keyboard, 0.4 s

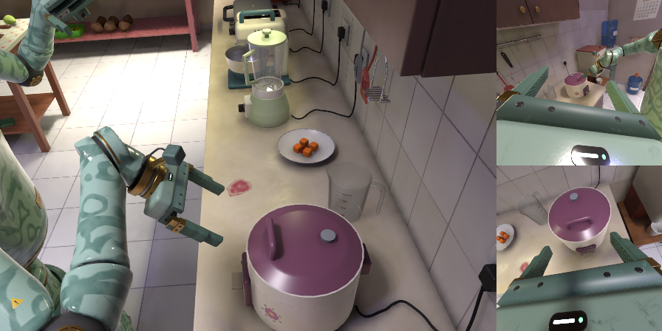R -84 498 471, 75 67 2, 3 1 -100, 110. L -348 257 831, 67 7 -74, -71 35 -61, 110. Camera 1498, -3 64 77, 100 5 0

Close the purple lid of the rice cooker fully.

esc
